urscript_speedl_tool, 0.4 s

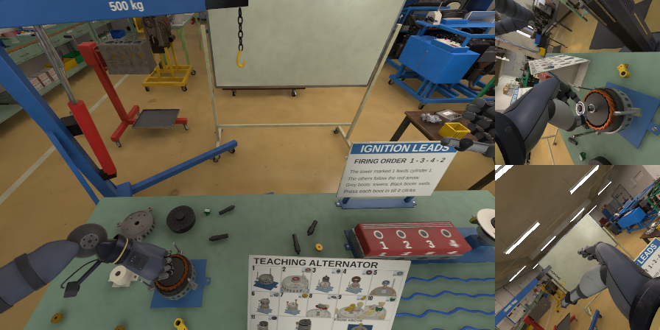R 394 202 301, -66 -6 75, 74 -25 62, 96, tips 15 -12 123, 21 106 124, 4 106 125, -13 107 122, -28 104 102. L -240 620 186, 17 93 32, -88 0 47, 16, tips 15 -25 124, 15 -66 125, 7 -45 63, -10 -43 56, -22 -41 51. Base. Camera 1604, 0 72 70, 100 0 0

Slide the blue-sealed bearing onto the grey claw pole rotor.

speedl(in_tool([0.000, 0.000, 0.000, 0.00, 0.00, 0.00]), a=5) # right
rq_move(0) # right
set_thumb([0.000, 0.000, 0.000]) # right
set_index([0.000, 0.000, 0.000]) # right
set_middle([0.000, 0.000, 0.000]) # right
set_ring([0.000, 0.000, 0.000]) # right
set_little([0.000, 0.000, 0.000]) # right
speedl(in_tool([0.009, 0.000, 0.024, 0.00, 0.00, 0.00]), a=5) # left
rq_move(254) # left
set_thumb([0.000, 0.000, 0.000]) # left
set_index([0.000, 0.000, 0.000]) # left
set_middle([0.000, 0.000, 0.000]) # left
set_ring([0.000, 0.000, 0.000]) # left
set_little([0.000, 0.000, 0.000]) # left
set_base([0.000, 0.000, 0.000])
